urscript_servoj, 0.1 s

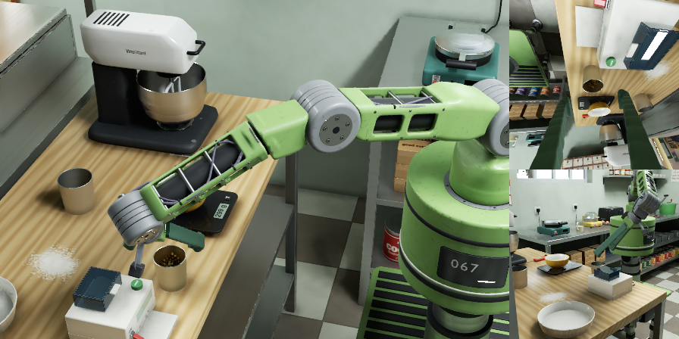R joints 51 70 44 -37 88 -55, 347 -651 160, -65 -15 -75, 22 -97 1, 125. Torso joints 121. Camera 1531 -80 1276, -78 -24 -58, -28 96 -2
servoj([0.8943, 1.2157, 0.7643, -0.6469, 1.5369, -0.9674])
rq_move(27)
set_torso([0.121])

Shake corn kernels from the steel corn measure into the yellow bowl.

servoj([0.8882, 1.2125, 0.7310, -0.6458, 1.5757, -0.9849])
